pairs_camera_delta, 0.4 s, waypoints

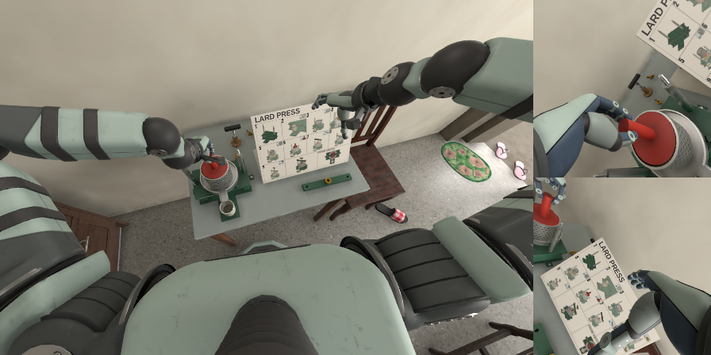R 177 -157 509, 0 43 90, -53 -76 36, 81, tips 13 -25 94, 17 104 95, 4 104 96, -10 104 93. L -190 -70 593, 0 41 91, 10 91 -41, 16, tips 13 -24 105, 20 -52 106, 6 -53 105, -8 -36 47. Base. Head -8 64. Camera 738, 0 -43 -90

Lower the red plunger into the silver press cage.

R: position x=-1 y=+0 z=+0 rotation rx=+0.4 ry=-0.6 rz=+0.3 thumb thumb_x=+0 thumb_y=+0 thumb_z=+0 index index_x=+0 index_y=+0 index_z=+0 middle middle_x=+0 middle_y=+0 middle_z=+0 ring ring_x=+0 ring_y=-1 ring_z=+1 | L: position x=+0 y=+5 z=+9 grip=-15 thumb thumb_x=+3 thumb_y=-21 thumb_z=-7 index index_x=-2 index_y=+12 index_z=-4 middle middle_x=+0 middle_y=+10 middle_z=-4 ring ring_x=+0 ring_y=+1 ring_z=+1 | base forward=+0 left=+0 turn_left=+0.0 | head pan=+0.0 tilt=-0.1
